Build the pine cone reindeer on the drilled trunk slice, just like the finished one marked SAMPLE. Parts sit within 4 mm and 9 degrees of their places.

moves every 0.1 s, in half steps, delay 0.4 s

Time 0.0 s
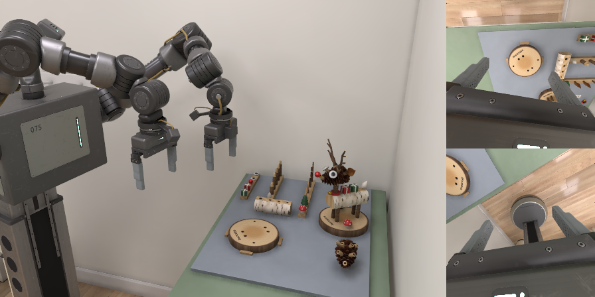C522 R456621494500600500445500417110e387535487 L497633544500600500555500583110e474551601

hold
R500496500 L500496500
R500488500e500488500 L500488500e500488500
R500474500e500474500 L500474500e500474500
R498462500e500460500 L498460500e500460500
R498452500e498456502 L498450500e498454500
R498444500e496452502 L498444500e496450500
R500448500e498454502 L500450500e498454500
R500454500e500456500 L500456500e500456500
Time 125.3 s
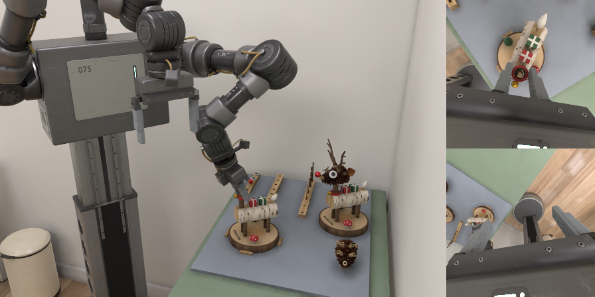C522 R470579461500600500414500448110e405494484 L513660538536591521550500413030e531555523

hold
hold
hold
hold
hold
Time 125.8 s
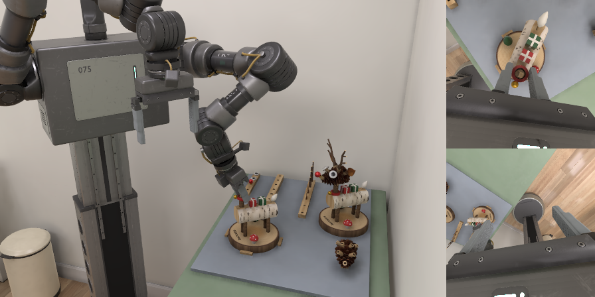C522 R470579461500600500414500448110e405494484 L514660538536591521550500413030e532556523

hold
hold
L500488502
L498476502
L498466500
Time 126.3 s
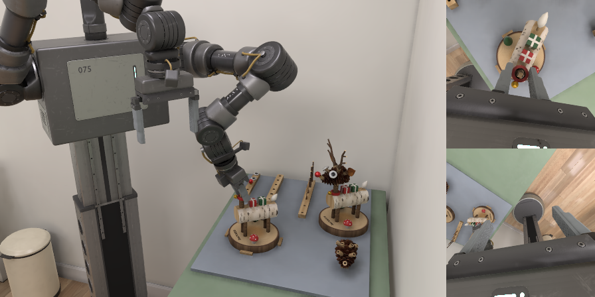C522 R470579461500600500414500448110e405494484 L513660538536591521550500413030e532556523

L498466500
L498474498502502498500
L496482498502504496500
hold
hold
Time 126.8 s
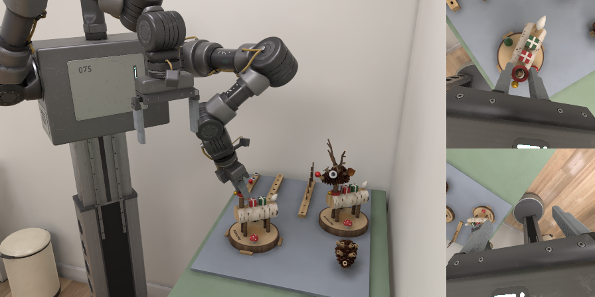C522 R470579461500600500414500448110e405494484 L513655538536591520550500413030e532550524

hold
hold
L500500502507498491500
L500502502514494479500e433508444
L500504502517492471500e404510427
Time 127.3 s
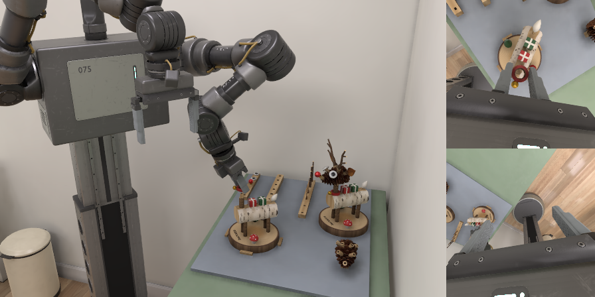C522 R470579461500600500414500448110e405494484 L513652538538590521548500412030e530549523

L498502500517494471500
L498502500512496483500
L500506502505498492500
L504512504
L504516504
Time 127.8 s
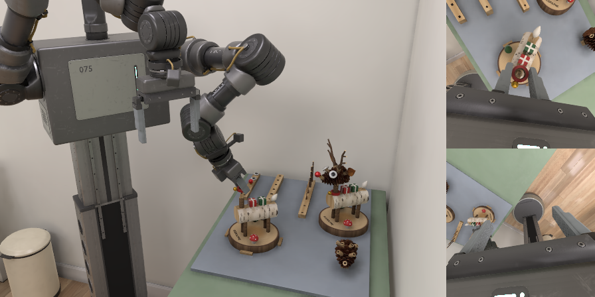C522 R470579461500600500414500448110e405494484 L513653539549582530551500414030e515551511

L502516500
L498514498
L496510498
L498506500
hold
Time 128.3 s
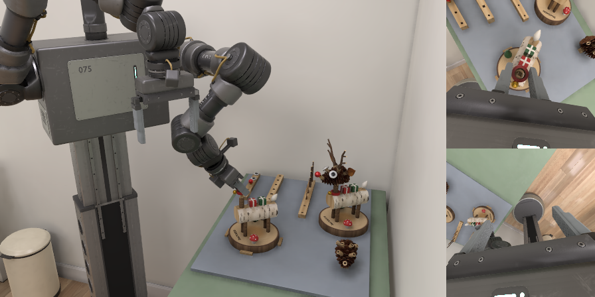C522 R471579461500600500414500448110e405494484 L513655539553578533552501415030e513555509

hold
hold
hold
hold
hold
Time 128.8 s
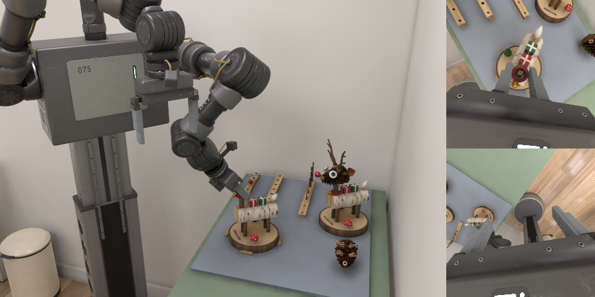C522 R470579461500600500414500448110e405494484 L513657539553578533552500415030e513557509

L500502500
L502504500
L502508500
L500510500
L498512500
